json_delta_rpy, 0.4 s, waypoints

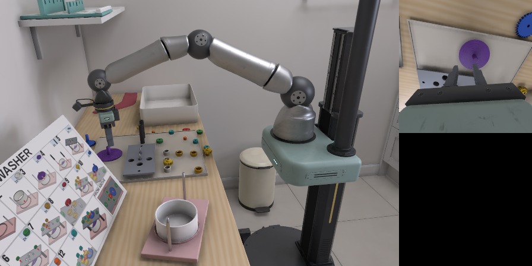R 716 -37 883, -1 0 -100, 26 -97 0, 34. Base. Camera 489 995 1372, -9 -90 -42, -99 11 -3

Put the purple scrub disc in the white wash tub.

{"arm": {"position": {"x": 16.2, "y": -24.6, "z": -11.9}, "rotation": {"roll": 0.2, "pitch": -0.5, "yaw": 0.4}}, "base": {"forward": 0.0, "left": 0.1, "turn_left": 0.0}}
